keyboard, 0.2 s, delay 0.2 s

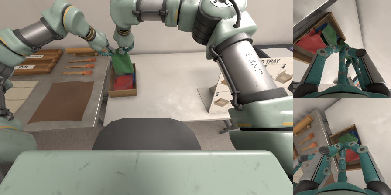R -125 320 534, -19 86 48, 58 49 -65, 4, tips 0 -6 147, 10 8 148, -10 6 147. L -203 328 523, 24 83 51, -13 -50 86, 4, tips 0 7 147, 8 -8 147, -9 -6 147. Base. Head 0 57. Camera 1351, 0 84 54, 100 0 0

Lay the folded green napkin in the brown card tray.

R> x2 L> x1
